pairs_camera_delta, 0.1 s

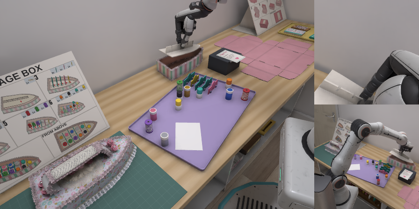R 115 -297 1031, -12 78 61, -56 -57 61, 0, tips 21 55 176, 24 73 178, 9 64 89, -14 60 80, -31 59 73. Base. Camera 570, -5 -77 -64

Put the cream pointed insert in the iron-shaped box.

position x=+0 y=+6 z=+8 rotation rx=-0.1 ry=-1.0 rz=+0.0 thumb thumb_x=+2 thumb_y=+15 thumb_z=-5 index index_x=+3 index_y=-14 index_z=-5 middle middle_x=+0 middle_y=+0 middle_z=+0 ring ring_x=+0 ring_y=+0 ring_z=+0 little little_x=+1 little_y=+0 little_z=+1 | base forward=+0 left=+0 turn_left=+0.0
